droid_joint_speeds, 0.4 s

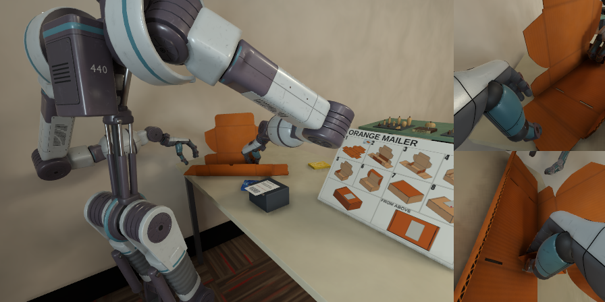R joints 52 40 -69 91 74 -40 -59, 661 -77 26, 38 1 -93, 0 100 1, 0, tips 17 48 152, 25 65 154, 6 65 153. L joints -4 39 -7 117 39 -45 21, 531 257 73, 17 -34 -92, -98 8 -20, 62, tips 21 -17 153, 30 -99 155, 6 -99 154. Torso joints 568. Base. Camera -433 -581 481, 82 50 -29, 50 -86 -9

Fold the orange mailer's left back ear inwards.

[0.00, 0.00, 0.00, 0.00, -0.01, 0.00, 0.01, 1.00, 0.000, 0.000, 0.000, 0.000, 0.000, 0.000, 0.000, 0.000, 0.000, 0.11, -0.31, 0.05, -0.27, -0.26, 0.04, 0.20, 0.48, 0.000, 0.000, 0.000, 0.000, 0.000, 0.000, 0.000, 0.000, 0.000, 0.000, 0.000, 0.000, 0.000]
